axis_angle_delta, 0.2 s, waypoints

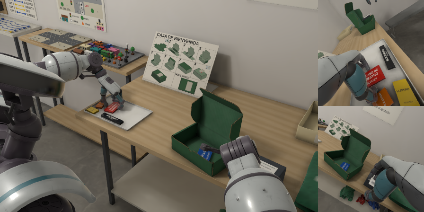R 710 -209 166, 16 19 -97, 93 30 22, 49, tips 21 23 153, 29 93 155, 5 93 155. L 727 597 15, 0 1 -100, -42 91 1, 39, tips 21 -17 144, 23 -97 144, 9 -55 92. Base. Camera 8 -675 898, 54 66 -52, 77 -63 -1

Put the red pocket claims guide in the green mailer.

right position: 0.1 0.1 -0.1; rotation: 0.78 0.51 -0.35 0.8; gripper: 4.9; thumb: 0.0 0.0 0.0; index: 0.0 -0.1 -0.1; middle: 0.0 0.0 0.0
left position: 0.1 -0.2 -0.7; rotation: -0.87 -0.04 0.50 0.7; gripper: 2.8; thumb: 0.3 -0.7 -0.8; index: 0.2 0.6 -0.8; middle: 0.0 0.0 0.0
base: 0.0 0.0 0.0
